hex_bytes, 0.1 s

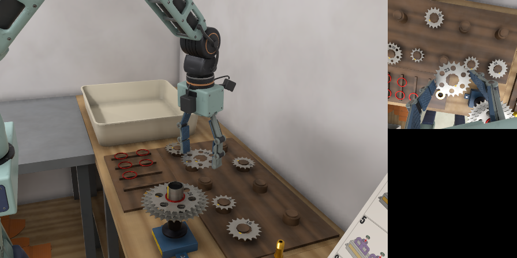R 31 436 830, 4 100 4, 72 -1 -70, 95. Base. Camera 574, 1 41 91, 100 -3 0

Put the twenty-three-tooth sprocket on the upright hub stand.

7338757757E78158D85C8800800800
